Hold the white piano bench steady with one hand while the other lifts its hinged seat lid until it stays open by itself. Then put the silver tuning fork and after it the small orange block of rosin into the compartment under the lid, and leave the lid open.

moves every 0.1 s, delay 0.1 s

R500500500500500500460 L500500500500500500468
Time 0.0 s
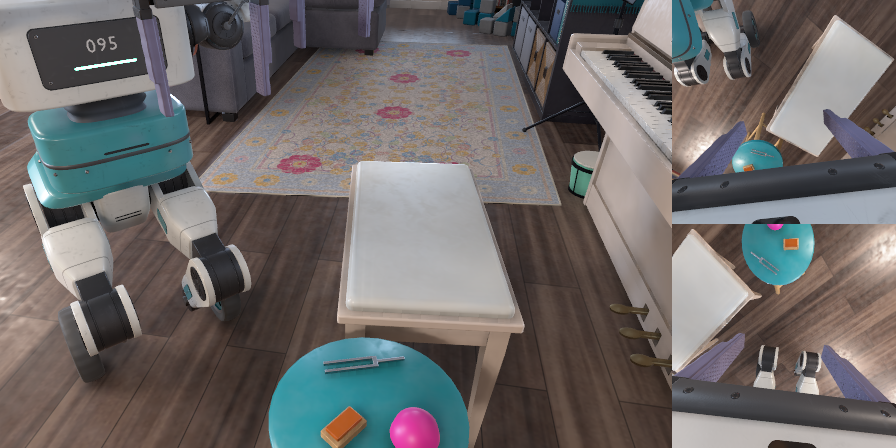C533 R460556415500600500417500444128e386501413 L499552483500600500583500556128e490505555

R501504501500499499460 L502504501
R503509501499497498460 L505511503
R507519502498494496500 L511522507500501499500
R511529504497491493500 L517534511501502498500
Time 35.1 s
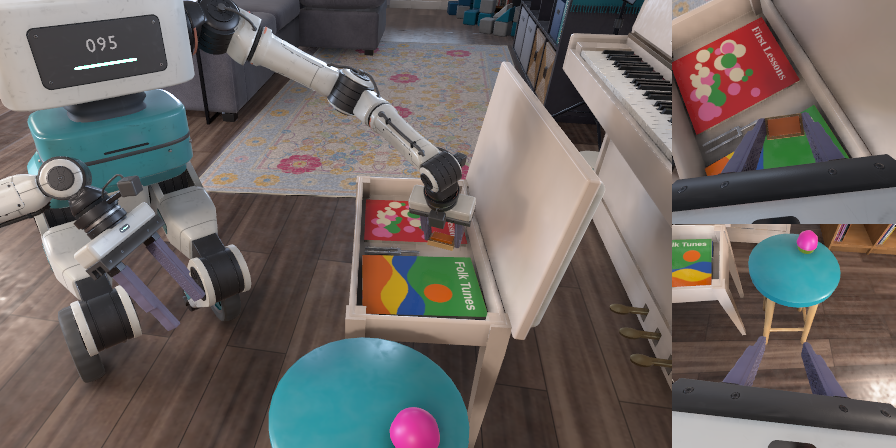C533 R440636398558578478465500407060e332595387 L565666488517588543593500463059e509588517

L508525519500489499500
L504524511500493499500
L502520504
L501513501
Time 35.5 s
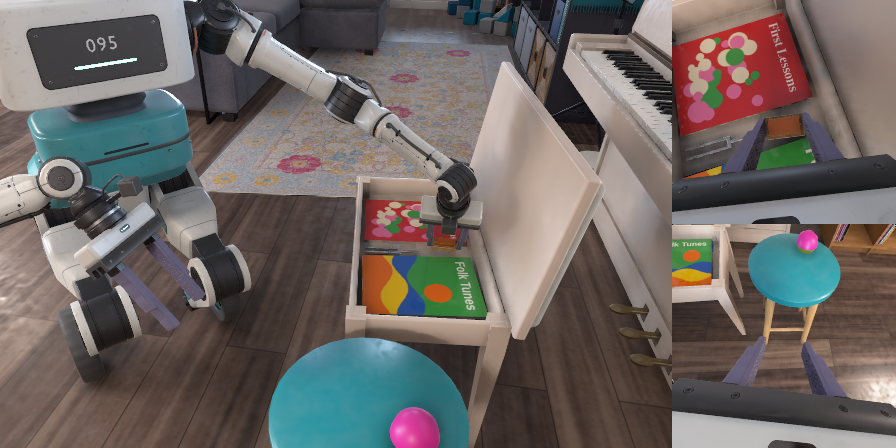C533 R440636398558579478464500407060e332595387 L568677496511589545597500477059e507591510

L501507500500500500510
L500503500500499500508
hold
L500500500
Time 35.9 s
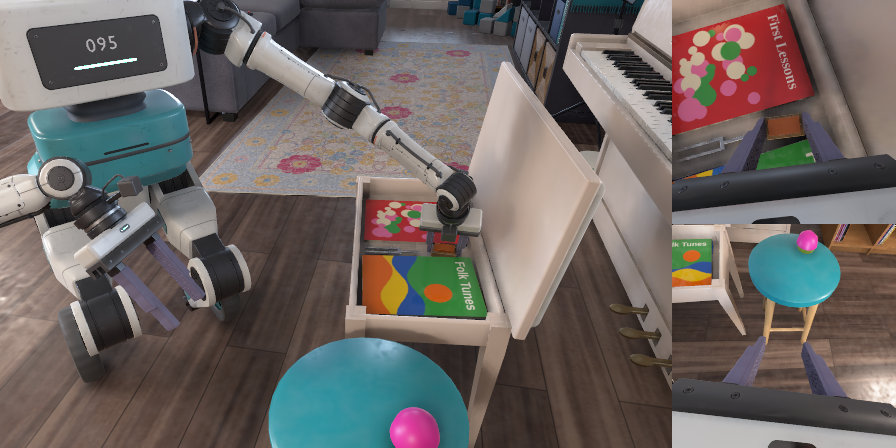C533 R440636398558578478465500407060e332595387 L568680496511588545598500478069e506591508

hold
hold
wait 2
L500497500
L500492500
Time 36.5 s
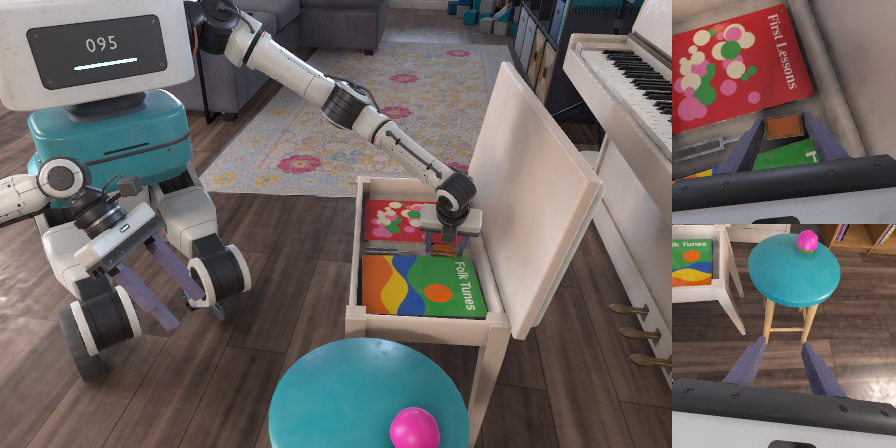C533 R440636398558578478465500407060e332595387 L568679495511588545598500478067e507591509

L499483500
L497475500500500500523
L493466501
L488460501
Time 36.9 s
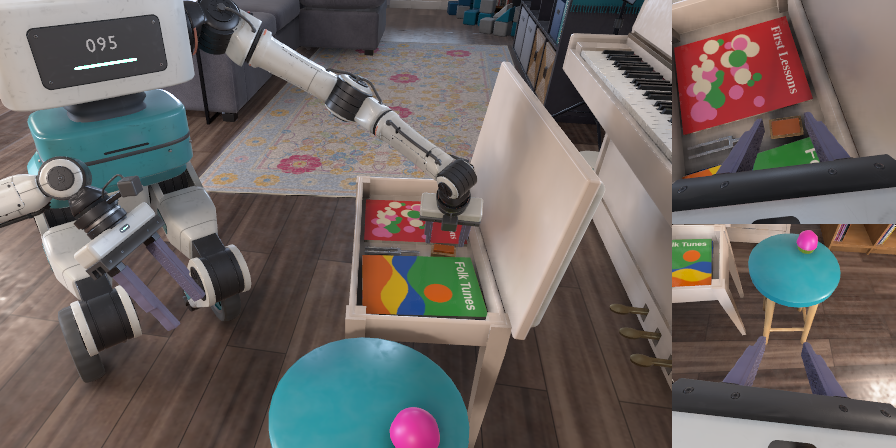C533 R440636398558578478465500407060e332595387 L566668495511588545597499478067e509588517

L482458502
L478459502
L477461502
L479465502e504484518
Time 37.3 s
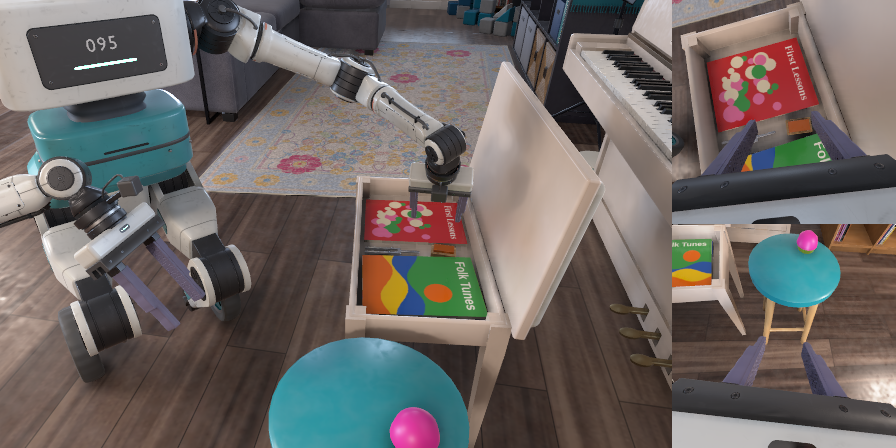C533 R440636398558578478465500407060e332595387 L558650496512589545597498477090e511582530

L484474502
L490484501
L495493500
L499498500
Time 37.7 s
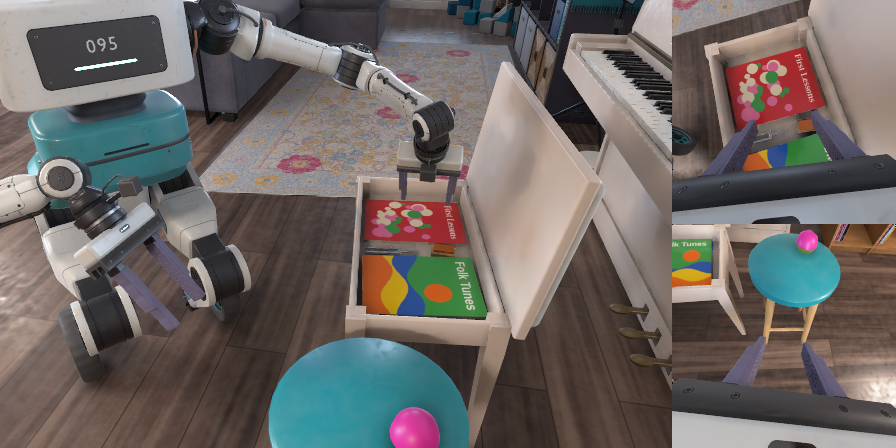C533 R440636398558578478464500407060e332595386 L553642497511588545597499478090e512578534

hold
hold
hold
hold
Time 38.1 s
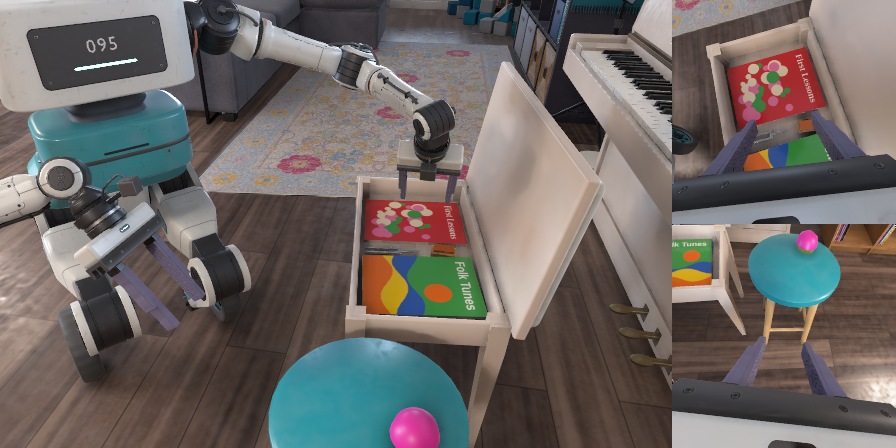C533 R440636398558578478465500407060e332595386 L553642497511588545598499478090e512578533

hold
hold
hold
hold
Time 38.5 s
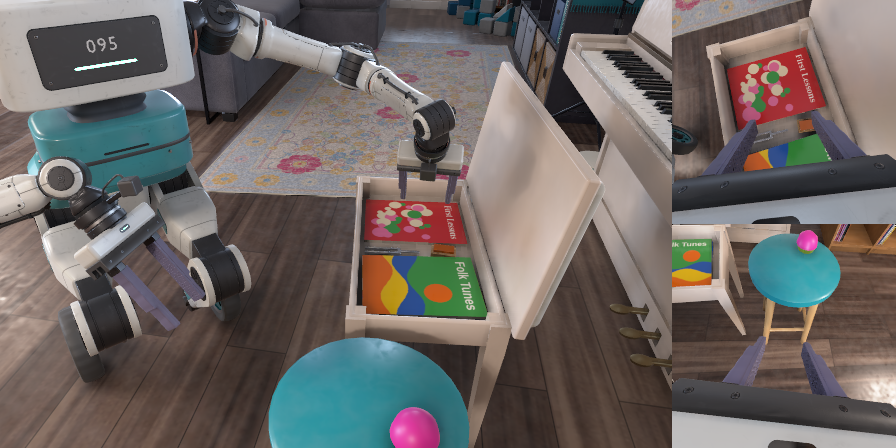C533 R440636398558578478465500407060e332595386 L553642497511588545598500478090e512578533

hold
hold
hold
hold
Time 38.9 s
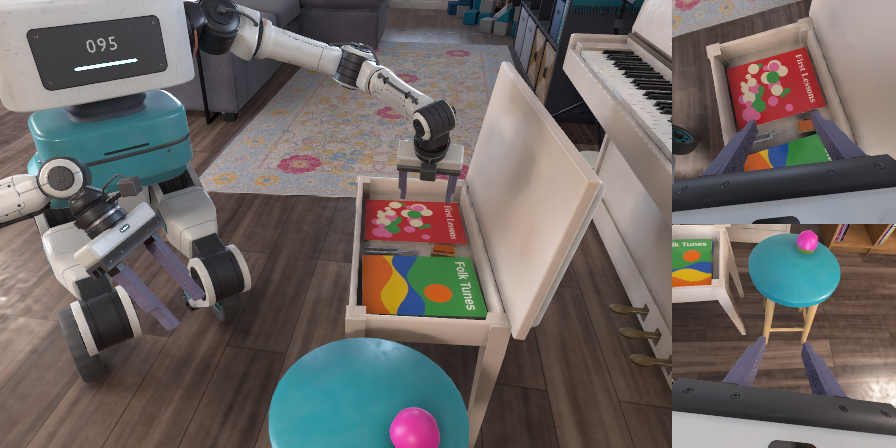C533 R440636398558578478465500407060e332595386 L553642497511588545598500478090e512578533

done
